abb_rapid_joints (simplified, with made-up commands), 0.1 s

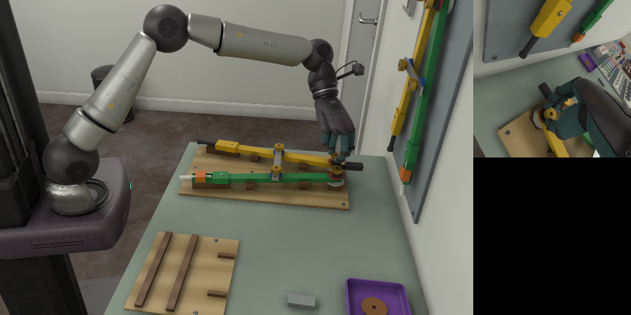R joints -25 46 -26 61 -19 74 91, 669 17 63, 1 1 -100, 21 -98 0, 13, tips 10 33 123, 24 60 124, 6 64 126, -10 43 56, -22 42 51. Torso joints 492. Base. Camera 335 -785 593, 9 83 -54, 99 -12 -1
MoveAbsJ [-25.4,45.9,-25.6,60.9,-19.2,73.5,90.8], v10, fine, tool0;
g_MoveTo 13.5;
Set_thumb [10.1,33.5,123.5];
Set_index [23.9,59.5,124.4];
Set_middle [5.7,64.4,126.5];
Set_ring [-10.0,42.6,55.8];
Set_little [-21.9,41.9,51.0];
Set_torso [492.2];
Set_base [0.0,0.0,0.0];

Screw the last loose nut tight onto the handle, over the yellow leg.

MoveAbsJ [-22.3,55.5,-28.0,44.2,-13.0,93.8,104.8], v800, fine, tool0;
g_MoveTo 0.4;
Set_thumb [20.3,51.8,116.8];
Set_index [22.5,54.3,122.8];
Set_middle [5.1,49.3,119.5];
Set_ring [-10.0,42.5,55.7];
Set_little [-21.5,41.6,51.4];
Set_base [-0.1,0.1,0.0];
